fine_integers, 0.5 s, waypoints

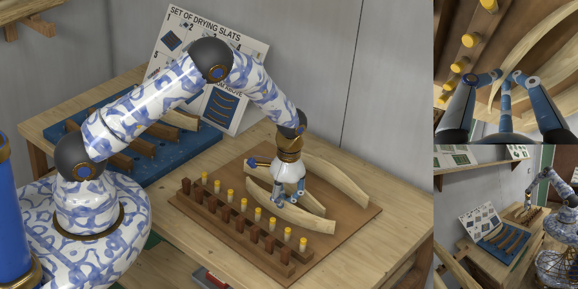R 525 -207 66, 2 1 -100, 100 7 2, 4, tips 0 -15 147, 5 4 146, -7 4 146. Base. Camera -576 -957 1240, 59 53 -60, 68 -73 2
52519,-20657,6585,21340,22961,256,385,0,-1520,14672,519,424,14649,-653,440,14618,0,0,0

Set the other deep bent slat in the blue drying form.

52467,-20432,12511,21338,22958,259,0,0,-490,14217,-585,-385,13868,392,-255,13944,-11,6,0
